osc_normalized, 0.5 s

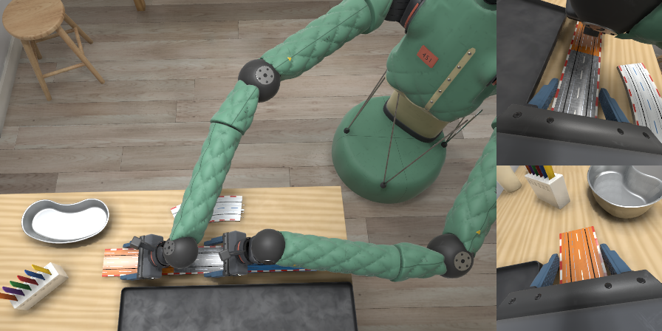R 1204 -277 15, 59 -57 -57, -70 -72 0, 77. L 1040 -115 17, 56 -54 -63, -69 -72 0, 77. Camera 1105 113 1163, -28 -28 -92, -69 72 -1

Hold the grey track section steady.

[0.024, -0.026, 0.000, 0.000, 0.000, 0.000, -0.22, -0.012, 0.015, -0.002, 0.000, 0.000, 0.000, -0.21]
